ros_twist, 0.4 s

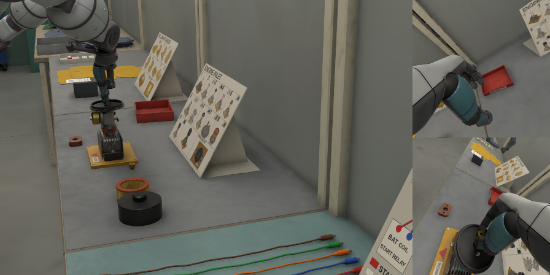R 594 -65 200, -1 0 -100, 27 96 0, 3, tips 22 41 152, 24 75 154, 8 53 90. L 608 360 314, 0 0 -100, -100 0 0, 70, tips 21 -13 153, 34 -103 155, 9 -103 154. Base. Camera 382 -1827 628, 28 91 -31, 95 -31 -3

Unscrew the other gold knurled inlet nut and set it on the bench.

right_twist: {linear: {x: 0.000, y: 0.000, z: -0.001}, angular: {x: 0.01, y: 0.00, z: 0.28}}
right_gripper: {position: 0.000}
right_thumb: {thumb_x: 0.000, thumb_y: 0.007, thumb_z: 0.002}
right_index: {index_x: 0.002, index_y: -0.008, index_z: 0.000}
right_middle: {middle_x: 0.000, middle_y: 0.001, middle_z: -0.012}
left_twist: {linear: {x: 0.000, y: 0.000, z: 0.000}, angular: {x: 0.00, y: 0.00, z: 0.00}}
left_gripper: {position: 0.070}
left_thumb: {thumb_x: 0.000, thumb_y: 0.000, thumb_z: 0.000}
left_index: {index_x: 0.000, index_y: 0.000, index_z: 0.000}
left_middle: {middle_x: 0.000, middle_y: 0.000, middle_z: 0.000}
cmd_vel: {linear: {x: 0.000, y: 0.000}, angular: {z: 0.000}}
